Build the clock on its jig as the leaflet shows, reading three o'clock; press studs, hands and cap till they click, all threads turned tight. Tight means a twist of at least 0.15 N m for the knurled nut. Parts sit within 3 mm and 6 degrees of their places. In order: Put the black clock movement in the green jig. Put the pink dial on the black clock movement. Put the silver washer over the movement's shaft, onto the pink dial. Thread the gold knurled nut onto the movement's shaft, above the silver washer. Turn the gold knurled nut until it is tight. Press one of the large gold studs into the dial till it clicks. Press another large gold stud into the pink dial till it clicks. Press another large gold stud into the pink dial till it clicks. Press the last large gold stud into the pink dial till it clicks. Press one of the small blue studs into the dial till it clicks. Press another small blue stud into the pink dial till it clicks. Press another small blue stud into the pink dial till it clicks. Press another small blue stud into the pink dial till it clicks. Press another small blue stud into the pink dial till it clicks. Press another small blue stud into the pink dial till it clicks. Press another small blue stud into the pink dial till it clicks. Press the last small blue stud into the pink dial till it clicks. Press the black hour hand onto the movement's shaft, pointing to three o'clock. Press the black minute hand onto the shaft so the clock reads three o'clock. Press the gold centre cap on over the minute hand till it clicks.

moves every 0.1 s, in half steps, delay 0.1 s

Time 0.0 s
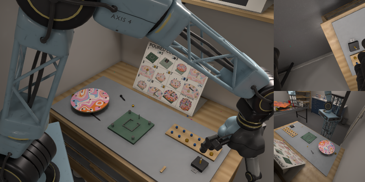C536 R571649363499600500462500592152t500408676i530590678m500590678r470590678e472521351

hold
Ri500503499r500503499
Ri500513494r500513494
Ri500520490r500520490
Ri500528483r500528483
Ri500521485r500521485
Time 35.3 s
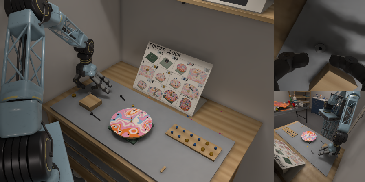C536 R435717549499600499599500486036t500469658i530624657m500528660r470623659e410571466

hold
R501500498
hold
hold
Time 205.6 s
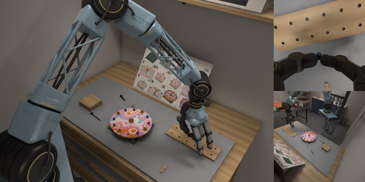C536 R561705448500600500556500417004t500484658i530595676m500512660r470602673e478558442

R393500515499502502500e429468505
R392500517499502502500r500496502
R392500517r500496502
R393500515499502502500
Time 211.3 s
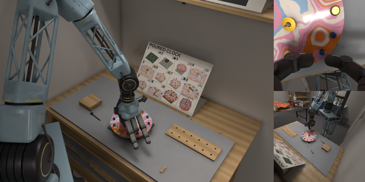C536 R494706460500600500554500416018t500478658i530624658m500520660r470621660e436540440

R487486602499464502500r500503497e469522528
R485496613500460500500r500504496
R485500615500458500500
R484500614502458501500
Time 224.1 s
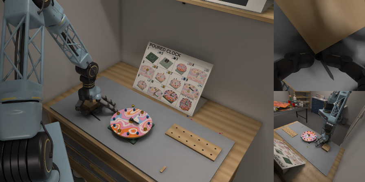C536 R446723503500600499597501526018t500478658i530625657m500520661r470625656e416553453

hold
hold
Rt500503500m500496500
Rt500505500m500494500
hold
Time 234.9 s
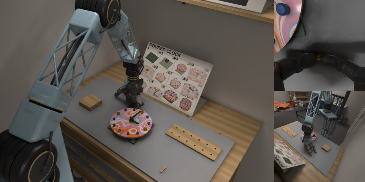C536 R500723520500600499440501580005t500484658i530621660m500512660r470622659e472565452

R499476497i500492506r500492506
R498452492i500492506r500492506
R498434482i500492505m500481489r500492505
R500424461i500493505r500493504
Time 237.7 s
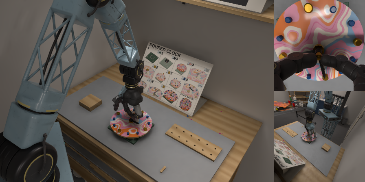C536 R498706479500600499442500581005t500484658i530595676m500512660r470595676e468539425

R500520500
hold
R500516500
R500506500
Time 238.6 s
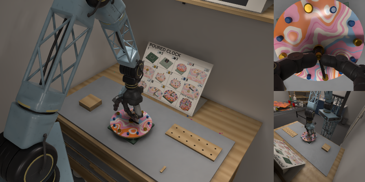C536 R498706479500600499442500581005t500484658i530595676m500512661r470595676e468539425

R500514500
R500520500
R500524500
R500524500
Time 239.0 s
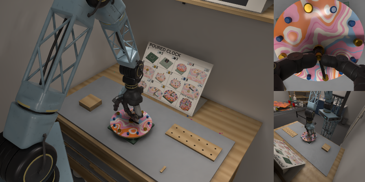C536 R498706479500600500442500581006t500483657i530595676m500512659r470595676e469539425

R500520500
R500506500
R500494500
R501492498
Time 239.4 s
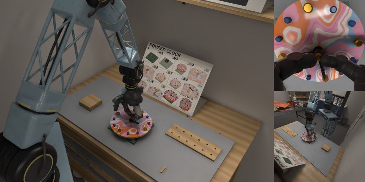C536 R498707479500600499442500581005t500483658i530595676m500512659r470595676e469539426

hold
hold
R500496500
R498498499
R498506499
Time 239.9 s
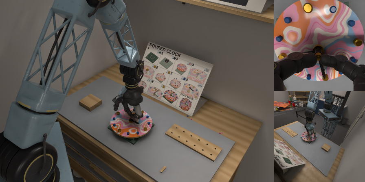C536 R498706479500600499442500581005t500483659i530595676m500512661r470595676e469539425

R500514500
R500520500
R500526500
R500526500
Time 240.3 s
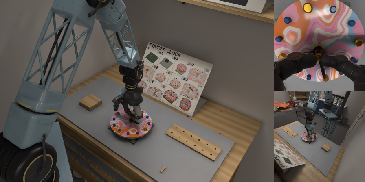C536 R498707479500600500442500581006t500483657i530595676m500512659r470595676e469539426

R500522500
R500506500
R500492500
R500490500
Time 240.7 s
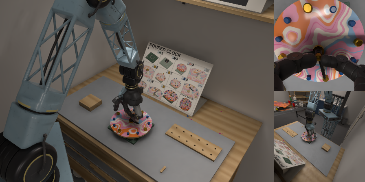C536 R498707479500600499442500581006t500483657i530595676m500512659r470595676e469539426

hold
hold
hold
hold
Rt500510494m500486491
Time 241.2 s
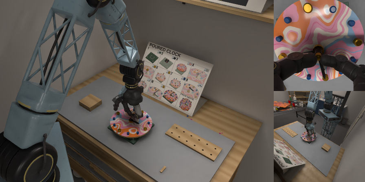C536 R498706479500600499442500581005t500483659i530595676m500512661r470595676e469539425

Rt500503498m500495497
Rt500499500m500501500
hold
Rt500498500
Rt500498500i500504498m500503500r500504498
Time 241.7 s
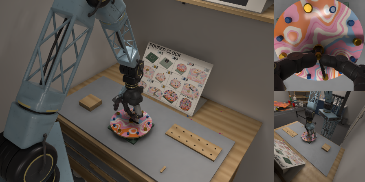C536 R498706479500600499442500581006t500483658i530595676m500512661r470595676e469539425

Rt500495500i500515492m500506500r500516491
Rt500493500i500520488m500509500r500517491
Rt500491500i500519488m500510500r500516490
Rt500489500i500515489m500511500r500515489
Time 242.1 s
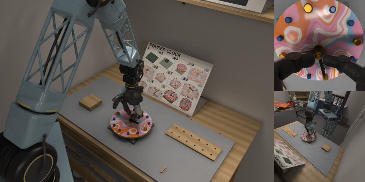C536 R498705479500600499442500581015t500479658i530607669m500518661r470608670e469539425

Rt500489499m500511499r500512491
Rt500493500i500506495r500508493
Rt500496500i500504497m500504500r500503497
Rr500503498
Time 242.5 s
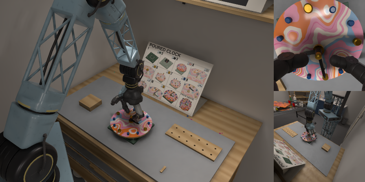C536 R498705479500600499442500581039t500468658i530622659m500530660r470623659e469539425

R500498500r500503497
R500482500r500504496
R499460497r500502498
R497430493
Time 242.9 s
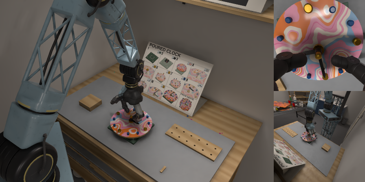C536 R498704479500600499442500581042t500466658i530625657m500531660r470623658e468538424

R492410490e456454447
R486400481
R477402470
R467418452500500500500
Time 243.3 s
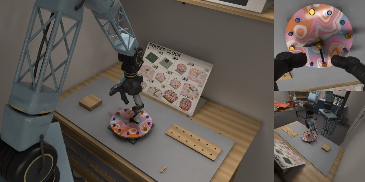C536 R497688477500600500442500581042t500466658i530625657m500531660r470625657e460529413

R461442443
R464468449
R476488464
R489498481
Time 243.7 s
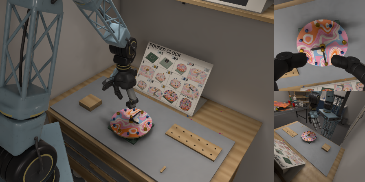C536 R490675467501600501442500581042t500466658i530625657m500531660r470625657e451520398

hold
hold
hold
hold
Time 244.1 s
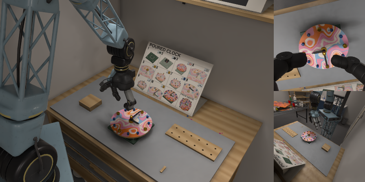C536 R488674465500600500442500581042t500466658i530625657m500531660r470625657e450520396

hold
hold
hold
hold
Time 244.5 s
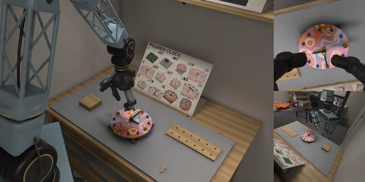C536 R488674465500600500442500581042t500466658i530625657m500531660r470625657e450520396

hold
hold
hold
hold
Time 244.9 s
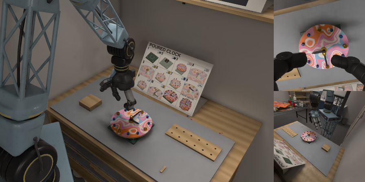C536 R488674465500600500442500581042t500466658i530625657m500531660r470625657e450520396

done
